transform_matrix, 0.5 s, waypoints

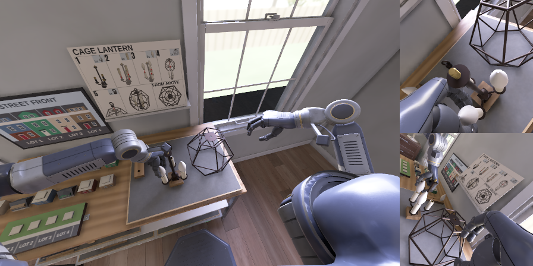R 383 -333 313, 22 27 -94, 60 72 35, 36, tips 15 21 124, 23 72 125, 6 72 125, -10 40 66, -21 39 59. L 411 62 174, -37 -1 -93, -88 31 35, 28, tips 15 -25 124, 24 -68 125, 6 -68 125, -10 -40 59, -21 -40 53. Base. Camera 109 -23 706, 65 -19 -74, -28 -96 0
right matrix: -0.771 0.596 0.222 0.383 0.636 0.724 0.266 -0.333 -0.002 0.346 -0.938 0.313; gripper: 0.036; thumb: 0.015 0.021 0.124; index: 0.023 0.072 0.125; middle: 0.006 0.072 0.125; ring: -0.010 0.040 0.066; little: -0.021 0.039 0.059
left matrix: -0.290 -0.884 -0.367 0.411 -0.949 0.314 -0.007 0.062 0.121 0.347 -0.930 0.174; gripper: 0.028; thumb: 0.015 -0.025 0.124; index: 0.024 -0.068 0.125; middle: 0.006 -0.068 0.125; ring: -0.010 -0.040 0.059; little: -0.021 -0.040 0.053
base: 0.000 0.000 0.000

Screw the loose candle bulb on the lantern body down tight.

right matrix: -0.771 0.596 0.222 0.383 0.636 0.724 0.265 -0.333 -0.003 0.346 -0.938 0.313; gripper: 0.035; thumb: 0.016 0.021 0.124; little: -0.022 0.040 0.059
left matrix: -0.380 -0.848 -0.369 0.410 -0.916 0.400 0.023 0.062 0.128 0.347 -0.929 0.174; gripper: 0.038; thumb: 0.015 -0.020 0.125; index: 0.024 -0.073 0.125; middle: 0.007 -0.073 0.125; ring: -0.010 -0.040 0.060; little: -0.020 -0.040 0.054
